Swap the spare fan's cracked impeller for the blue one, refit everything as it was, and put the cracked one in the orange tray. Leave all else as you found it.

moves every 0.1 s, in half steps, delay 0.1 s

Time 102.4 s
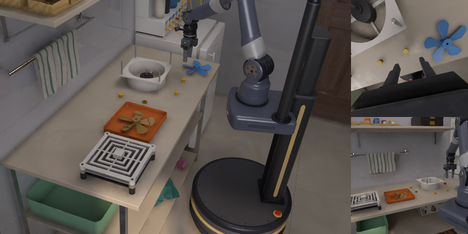C535 R532738722500600499542501591054e578626679

R550526590502516500500
R550528590502516500500
R548528586500516500500
R537536568500512500500
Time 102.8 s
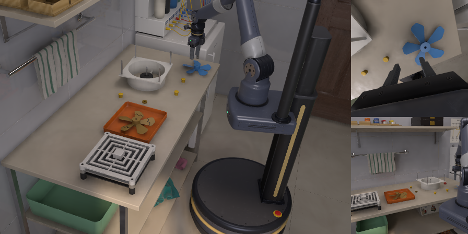C535 R542743739500600500552500586054e579629688

R526542547502508498500
R513538523
R504530506
R500522498
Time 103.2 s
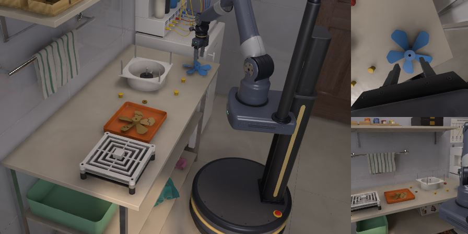C535 R548751750501600500557500582054e579635698

R500518496
R500510498
R500506498
hold
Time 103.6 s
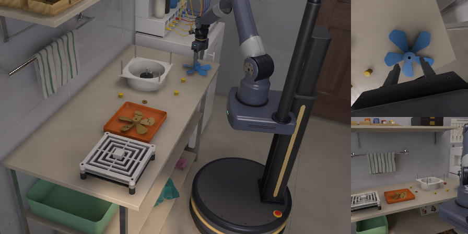C535 R548755750501600500557500582054e578637699

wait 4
R500500498
R500500496
hold
hold
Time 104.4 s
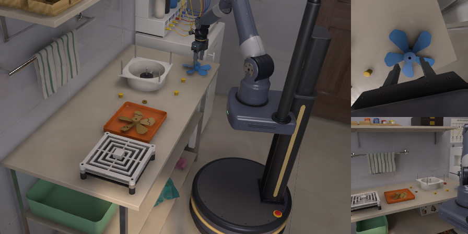C535 R548756750501600500557500582054e577637700

hold
R498520502
R496540502
R496542502
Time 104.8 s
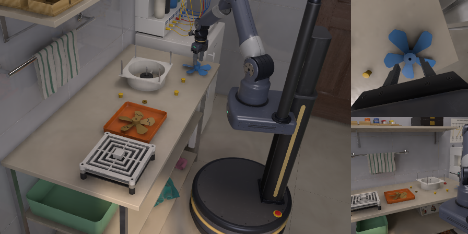C535 R547759750501600500557500582054e577638700

R498530500
R500516500
hold
hold
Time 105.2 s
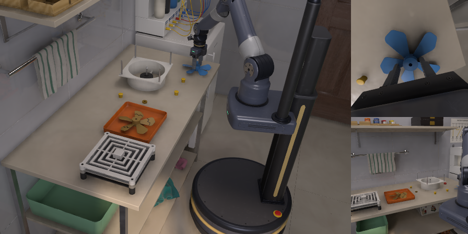C535 R547764751501600500557500582054e575642704

R500498498500500502460
R500498498500500502460
R502498500500500500460
R502498500500500500460
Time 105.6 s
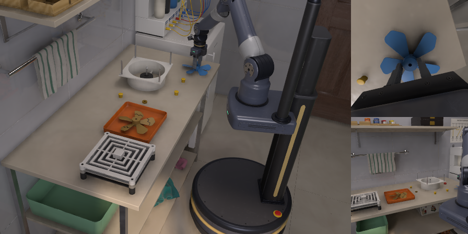C535 R547764751500600500557500582036e575642704

hold
hold
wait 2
R500468498
R496434496
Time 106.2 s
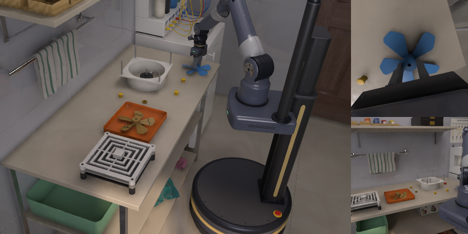C535 R547764751500600500557500582035e575642704

R486412491500496500500
R475406483500494498500
R467404480500492500500
R459402478500490500500
